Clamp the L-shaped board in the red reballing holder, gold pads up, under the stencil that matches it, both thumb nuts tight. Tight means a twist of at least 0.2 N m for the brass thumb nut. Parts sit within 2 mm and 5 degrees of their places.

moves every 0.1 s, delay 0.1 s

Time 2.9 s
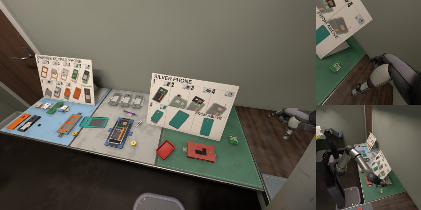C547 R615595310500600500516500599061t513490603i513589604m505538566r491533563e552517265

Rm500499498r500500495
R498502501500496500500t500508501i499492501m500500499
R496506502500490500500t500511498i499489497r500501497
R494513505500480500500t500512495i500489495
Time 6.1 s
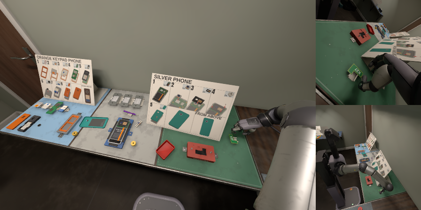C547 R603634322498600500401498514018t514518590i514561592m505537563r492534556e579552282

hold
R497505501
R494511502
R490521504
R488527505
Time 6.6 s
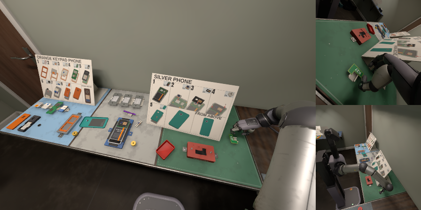C547 R602636323498600500401498514018t514518590i514561592m505537563r492534556e579554283

R489528504
R492524502
R495517501
R497511500
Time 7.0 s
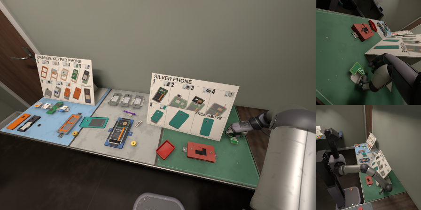C547 R599644324498600500401498514018t514518590i514561592m505537563r492534556e578558285

hold
hold
hold
hold
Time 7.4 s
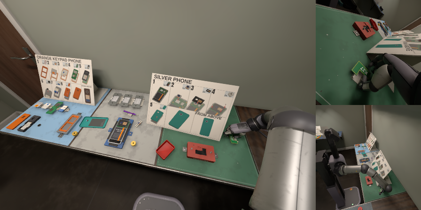C547 R599646324498600500401498514018t514518590i514561592m505537563r492534556e578559285

hold
R500500500
hold
R500501500
R500500499
hold
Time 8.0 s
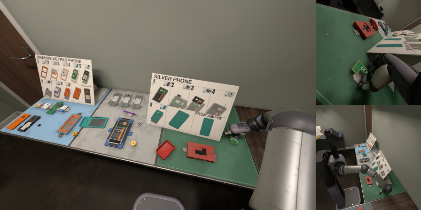C547 R599646324498600500401498514017t514519590i514561592m505537563r492534556e578560285

hold
Rt500499500
Rt501504500i500496500
Rt501505500i501495500
Rt501504500
R499499500t500503500i500495500
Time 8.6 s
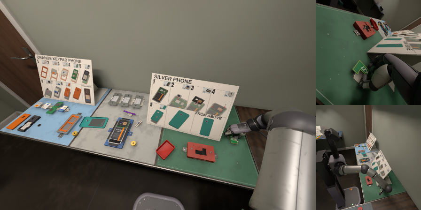C547 R599646324498600500401498514012t514522590i515557592m505537563r492534556e579560285

Ri500495500
Ri500495500
Rt500502500i501495500
Rt500499500i500499500
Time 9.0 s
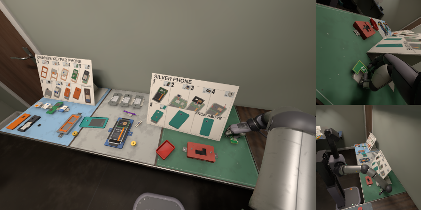C547 R599646324498600500401498514008t514523590i515552592m505537563r492534556e579560285

Rt500500499i500499499m500500498r500500498
hold
Rt500502499i500498499m500500497r500500498
R499497499r500500498
R499494499
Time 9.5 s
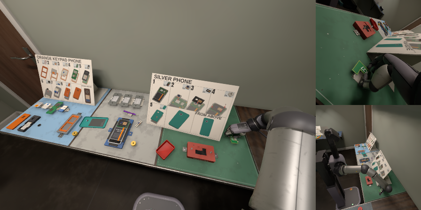C547 R599646324498600500401498514008t514524590i515552591m505537560r492534554e579560285

R499490499t500501500
R499486500
R499480500
R499476500
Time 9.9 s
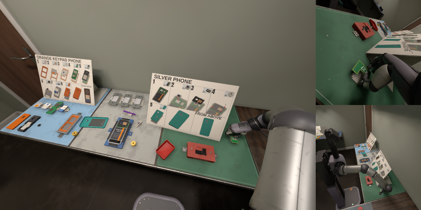C547 R599644324498600500401498514007t514524590i515552592m505537560r492534553e578558285

R499474499
R499476499
R499483499
hold
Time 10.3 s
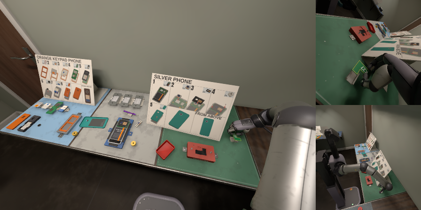C547 R599636324498600500401498514007t514524590i515552592m505537560r492534553e577553284

hold
hold
hold
R499491500e502495496
R498483499500499500500
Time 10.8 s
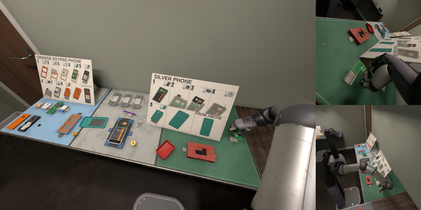C547 R599635324498600500401498514007t514524590i515552592m505537560r492534553e577552283

R491474494500492500500
R481470487501483500500
R465475481501469499500
R452484476501459499500e458472508
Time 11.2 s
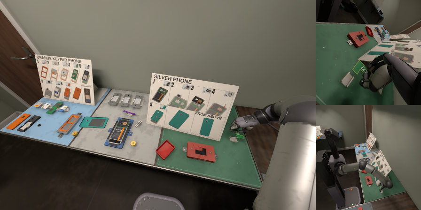C547 R596628322498600501400498505007t514524590i515552592m505537560r492534553e573545282

R441491474500451499500e443476515
R436495473500448500500e429481517
R434497473500446500500e423484514
R433498473500446500500
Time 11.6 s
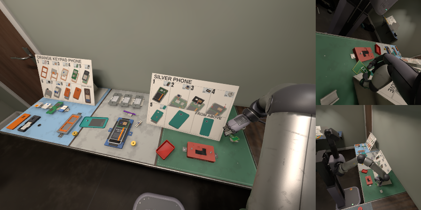C547 R580625315499600501410499457007t514524590i515552592m505537559r492534553e555538286

R434500473500445500500
R435503474500446500500e437483490
R440511476500450501500
R448520479500457501500e461493491
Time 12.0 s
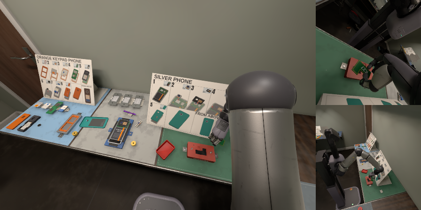C547 R560626307499600501447500415007t514524590i515552592m505537559r492534553e535533285

R464525486500470501500e480500498
R479526492e495505503
R491521497e502507506
R496516498e503507506
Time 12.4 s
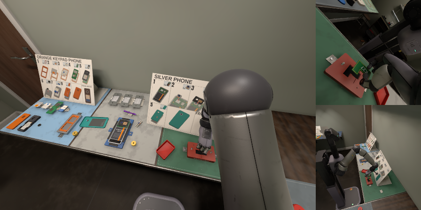C547 R549633303498600500476500403007t514524590i515551592m505537559r492534553e530534285

Re502504504
hold
R499501500
hold
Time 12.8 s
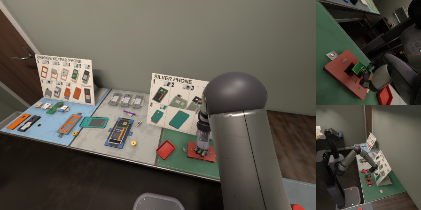C547 R549636303498600500477500403007t514524590i515551592m505537559r492534553e530535286

hold
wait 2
R500506499
R501512498
R501516498
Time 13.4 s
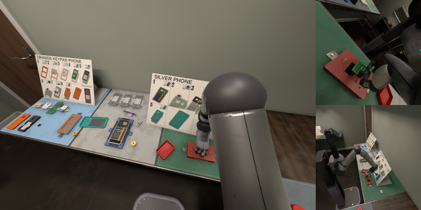C547 R549637303498600500477500403007t514524590i515551592m505537559r492534553e531536287

R501517498
R500514498501500500500
R500510499
hold
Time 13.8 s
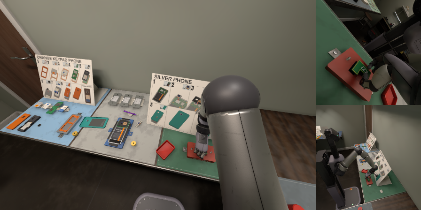C547 R549642303497600500477500403007t514524590i515551592m505537559r492534553e531539289

hold
hold
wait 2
R499501499
R499502499
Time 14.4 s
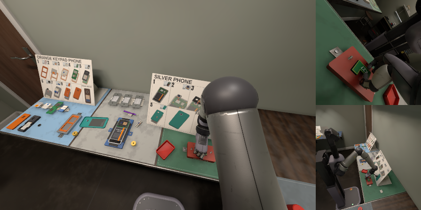C547 R549643303497600501477500403007t514524590i515551592m505537559r492534553e531539289

R499504499
R500504499
R500504499
R500503499
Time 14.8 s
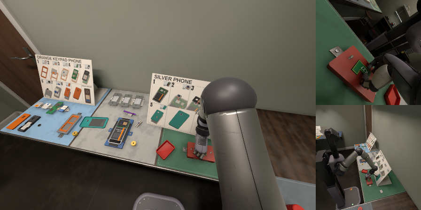C547 R549644303497600501477500403007t514524590i515551592m505537559r492534553e532540289

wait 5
Ri500499500
Ri500499500
Rt500498500i500502500
Rt500497500i500503500
Rt499495501i499505500
Rt500495500i499508500m500500501r500500501
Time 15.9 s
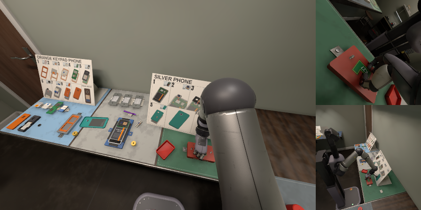C547 R549645303497600501477500403010t514522590i515553591m505537559r492534553e532540290

Rt500497500i499508500m500500502r500500502
Ri499507500
Ri499505501m500500502r500500502
Rt500499501i499504501
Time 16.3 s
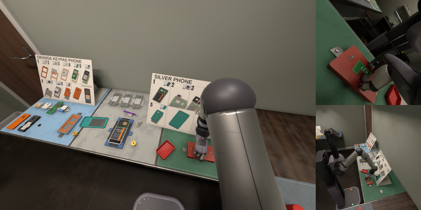C547 R549644303497600501477500403016t514519590i514560591m505536562r492534555e532540290

R499498500
R499495499t500501500i500500501
R499490499i500499500m500500498r500500499
R499483499r500500498
R499473496t500499500i500499500m500500501r500500501
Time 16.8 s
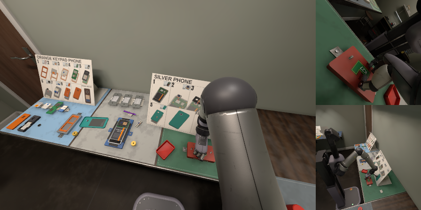C547 R549642303497600501477500403016t514520590i514560591m505536561r492534554e531539289

R498463491r500500501e496474480
R498458485m500500502
R497458481
R497464481
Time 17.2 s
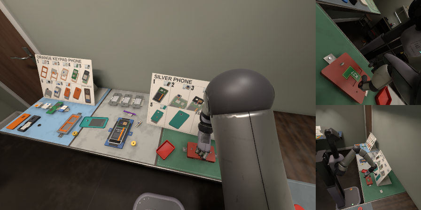C547 R549631299497600501477501403017t514519590i514560591m505536563r492534555e529530282

R497473484
R497482489499500500500
R498490494
hold
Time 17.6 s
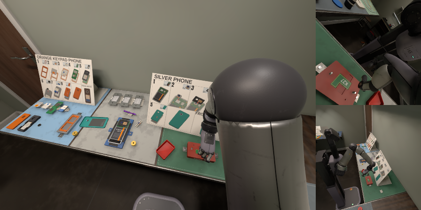C547 R548624296497600501477500403017t514519590i514560591m505536563r492534555e527525277

hold
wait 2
Rt500499502i500502504m500500503
Rt500491511i501512512m499503517
Rt501481514i503523513m499521535
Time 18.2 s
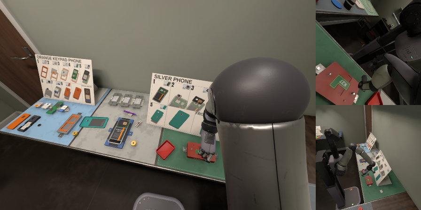C547 R548624295497600501477500403020t514517593i514563597m505536567r492534555e527525276

Rt500475511i505526508m500541538
Ri504516502m501549526
Rt499489499i504506499
Rt499495499i502501500
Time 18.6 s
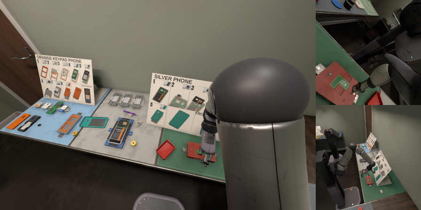C547 R548624295497600501477500403080t514493604i518589604m505583606r492534555e527525276

Rt499496499m500507499
Rt499498499
hold
Ri500501500e506498499
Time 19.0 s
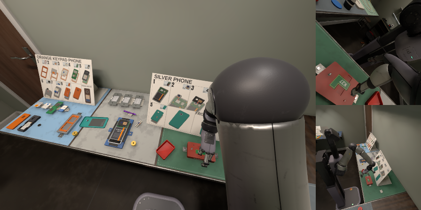C547 R548624295497600501477500403080t513490603i520589605m505589605r492534555e527525276

Re514496498
Rt500499500e519494498
hold
hold
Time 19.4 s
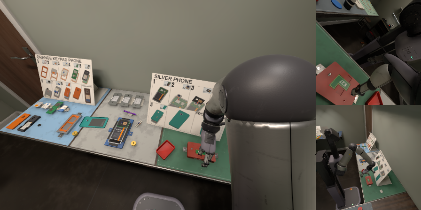C547 R548624295497600501477500403080t513489603i520588605m505590605r492534555e531524276

Rt500501500
Rt500501500
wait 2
Rt500499500 B500500501
B502502507
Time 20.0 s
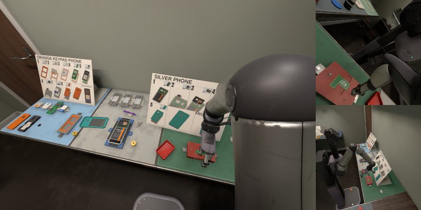C547 R548624295497600501477500403080t513490603i520588605m505590605r492534555e532524276

B505506517
B508510530
B511513542
B514517553
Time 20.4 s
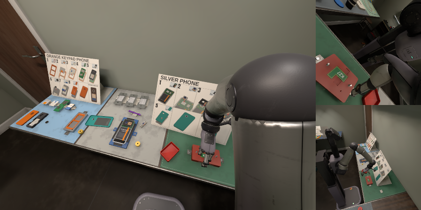C547 R548624295497600501477500403080t513489603i520588605m505590605r492534555e532524276

B516520562
B518523570
B519524576
B520526580
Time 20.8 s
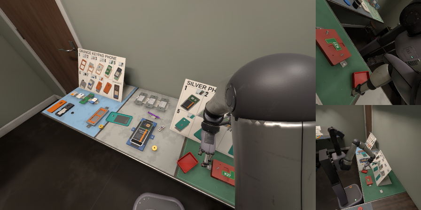C547 R548624295497600501477500403080t513489603i520588605m505590605r492534555e532524276

B520527582
R499499499 B521528583
B521527582
B520525579
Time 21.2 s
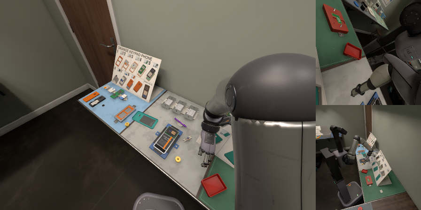C547 R548624295497600500477500403080t513489603i520588605m505590605r492534555e532524276

B518523573
B516521566
B515519557
B512515547
